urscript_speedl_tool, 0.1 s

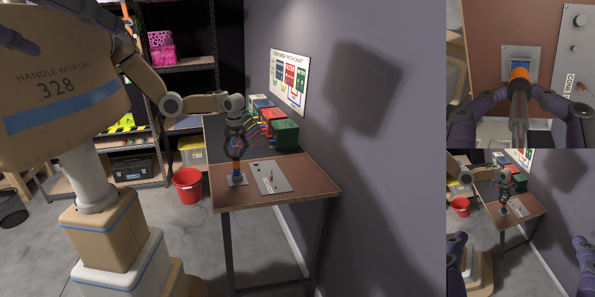R -169 -3 260, 41 55 73, 90 -11 -42, 126, tips 0 -74 146, 0 74 147. L 23 498 846, 0 100 0, 98 0 21, 23, tips 0 19 146, 0 -21 146. Base. Camera 1468, -3 48 88, 100 7 0

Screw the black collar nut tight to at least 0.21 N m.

speedl(in_tool([0.000, 0.000, 0.000, 0.00, 0.00, 0.00]), a=5) # right
rq_move(0) # right
set_thumb([0.000, 0.000, 0.000]) # right
set_index([0.000, 0.000, 0.000]) # right
speedl(in_tool([-0.003, -0.001, 0.000, 0.02, 0.00, 1.43]), a=5) # left
rq_move(238) # left
set_thumb([0.000, 0.000, 0.000]) # left
set_index([0.000, 0.000, 0.000]) # left
set_base([0.000, 0.000, 0.00])
